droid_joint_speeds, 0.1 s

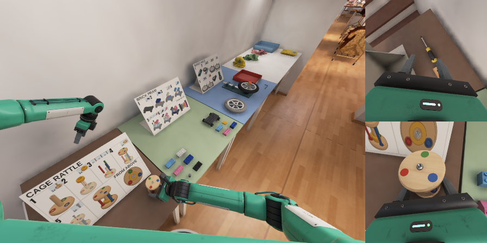R joints 30 15 -86 91 -160 29 -166, 397 175 818, 24 75 -62, 95 -30 0, 75. L joints 94 54 -125 78 81 -95 -57, 548 577 1029, -40 50 -77, 92 24 -32, 58. Torso joints 809. Base. Camera 137 7 1602, 70 4 -71, 6 -100 0

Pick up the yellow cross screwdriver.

[0.03, -0.01, -0.07, -0.05, -0.05, -0.06, 0.09, 0.41, -0.36, -0.18, 0.02, -0.47, 0.07, 0.15, 0.56, 0.47, 0.021, 0.000, 0.000, 0.00]
